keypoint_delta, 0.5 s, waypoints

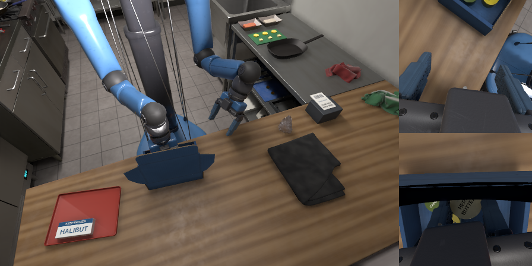R -131 676 352, 11 95 -31, -93 -1 -36, 42. L 68 622 500, -41 86 -32, -61 0 79, 94. Base. Camera 1553, -2 80 59, 100 3 0

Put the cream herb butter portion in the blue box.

R507500500496500499505501502 L499500501501500498501499498 B500500500
